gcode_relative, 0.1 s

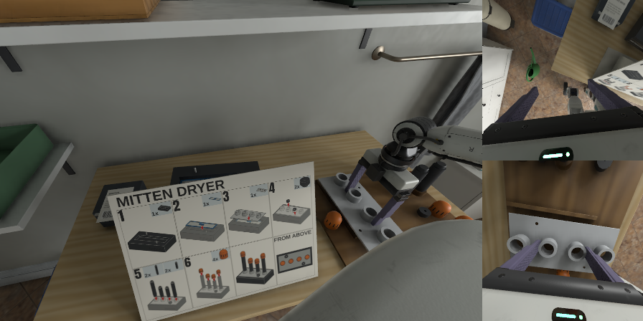R 263 -554 55, 1 6 -100, -95 32 1, 113. L 381 259 275, 0 0 -100, 20 -98 0, 128. Base. Head -32 42. Camera 141 -45 570, 63 -39 -67, -53 -85 0

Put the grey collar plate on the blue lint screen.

T1 G91 G1 X15.6 Y5.8 Z12.5 A-0.2 B0.1 C3.4 S102.8
